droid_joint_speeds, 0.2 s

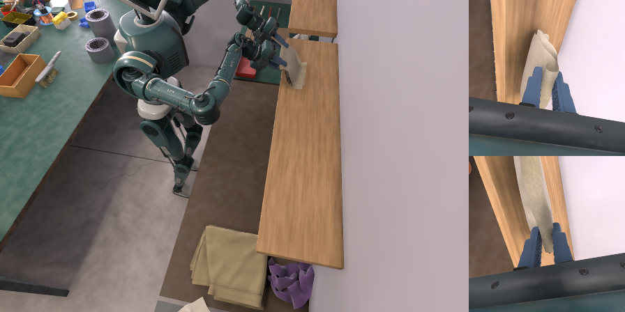R joints 95 26 -82 108 42 -77 -11, 567 -12 1237, 84 20 -50, 51 0 86, 16. L joints 113 40 -101 115 49 -65 -6, 566 106 1239, 85 -14 -51, 51 0 86, 15. Torso joints 492. Base. Camera 531 -892 1929, -9 52 -85, 98 18 0

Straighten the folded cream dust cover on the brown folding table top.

[0.18, -0.06, 0.19, -0.22, 0.44, -0.06, -0.29, 0.89, 0.20, -0.05, 0.16, -0.22, 0.55, -0.06, -0.36, 0.89, 0.001, 0.000, 0.000, 0.00]
